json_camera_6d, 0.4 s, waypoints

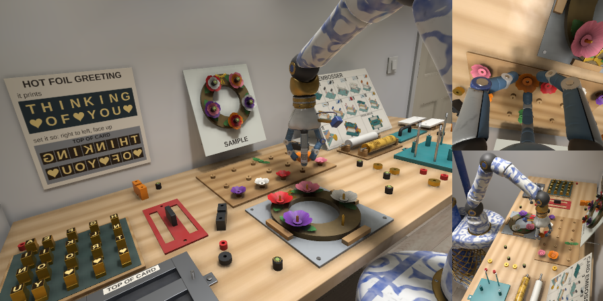R 225 21 734, 9 94 32, -96 17 -21, 37, tips 0 -26 146, 22 12 146, -23 13 147. Base. Camera 344, -9 -94 -32
{"arm": {"position": [0.225, 0.021, 0.734], "rotation": [0.251, 0.292, -0.923, -0.963, 0.168, -0.208], "gripper": 0.037, "thumb": [0.000, -0.026, 0.146], "index": [0.022, 0.012, 0.146], "middle": [-0.023, 0.013, 0.147]}, "base": [0.000, 0.000, 0.000]}

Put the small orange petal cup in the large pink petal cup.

{"arm": {"position": [0.209, 0.036, 0.652], "rotation": [-0.030, 0.325, -0.945, -0.995, 0.085, 0.061], "gripper": 0.033, "thumb": [0.000, -0.025, 0.146], "index": [0.021, 0.012, 0.146], "middle": [-0.021, 0.012, 0.146]}, "base": [0.000, 0.000, 0.000]}
